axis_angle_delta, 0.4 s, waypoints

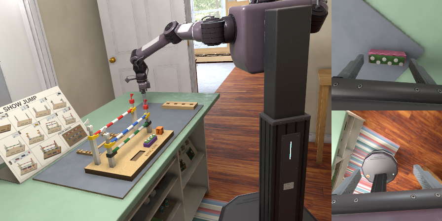R 420 -136 1100, 0 0 -100, 0 -100 0, 110. L 537 530 867, 0 0 -100, 100 -4 0, 95. Base. Camera -1096 587 1379, 93 -10 -34, -15 -98 -11

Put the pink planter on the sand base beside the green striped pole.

right position: 0.0 0.0 0.0
left position: 0.0 0.0 -1.5; rotation: -0.71 -0.71 0.04 0.1
base: 0.0 0.0 0.0
